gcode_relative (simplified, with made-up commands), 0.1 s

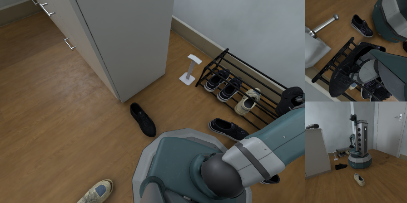R 593 -433 337, 55 -32 -77, -67 38 -64, 12, tips 15 36 124, 21 64 125, 5 63 125. Base. Head 20 63. Camera 0 194 948, 43 15 -89, 34 -94 0

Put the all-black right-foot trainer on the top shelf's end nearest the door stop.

G91 G1 X0.0 Y0.0 Z0.0 A0.0 B0.0 C0.0 S0.2
